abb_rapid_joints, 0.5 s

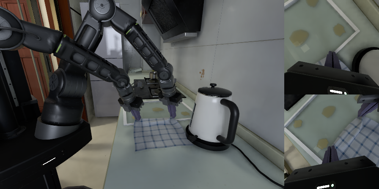R joints -77 69 -5 74 20 33 140, 187 462 834, -8 46 -88, 99 16 0, 2. L joints 8 11 -44 116 -35 27 62, 317 606 835, 3 34 -94, 100 -10 0, 2. Torso joints 500. Camera 613 14 1166, -63 71 -31, 75 66 -1
T_ROB_R: MoveAbsJ [-77.2,68.8,-4.9,73.9,20.2,32.8,140.4], vmax, fine, tool0;
T_ROB_R: g_MoveTo 2.1;
T_ROB_L: MoveAbsJ [8.1,11.1,-44.4,115.9,-34.8,27.3,61.6], vmax, fine, tool0;
T_ROB_L: g_MoveTo 2.4;
Set_torso [499.6];

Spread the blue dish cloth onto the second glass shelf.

T_ROB_R: MoveAbsJ [-77.0,69.3,-4.6,73.9,20.3,32.0,140.1], vmax, fine, tool0;
T_ROB_R: g_MoveTo 4.6;
T_ROB_L: MoveAbsJ [8.6,11.8,-44.5,116.1,-34.6,26.2,61.6], vmax, fine, tool0;
T_ROB_L: g_MoveTo 0.0;
